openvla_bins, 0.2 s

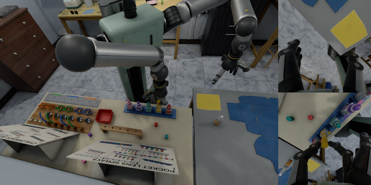R 111 48 769, 11 58 81, -58 -62 52, 16, tips 0 -18 145, 23 94 136, 0 16 147, -23 94 136. L 516 -100 839, 12 59 80, -85 48 -23, 126, tips 0 76 145, 23 -74 147, 0 -74 147, -23 -74 147. Base. Camera 1557, -12 -60 -79

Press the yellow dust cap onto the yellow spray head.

128 129 129 128 128 128 3 128 128 128 128 128 128 128 128 128 128 128 128 128 128 128 128 128 128 255 128 128 128 128 128 128 128 128 128 128 128 128 128 128 128
